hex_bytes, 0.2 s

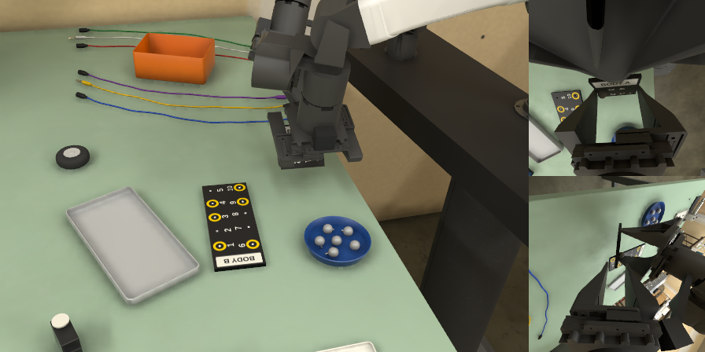R 71 451 794, -18 76 -62, 14 -61 -78, 30. L 74 497 743, -4 97 22, 98 0 18, 69. Camera 563, 2 60 80, 100 -3 0

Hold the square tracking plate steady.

7FE8138457ED7FD814BAF8008008008017FE7F8250
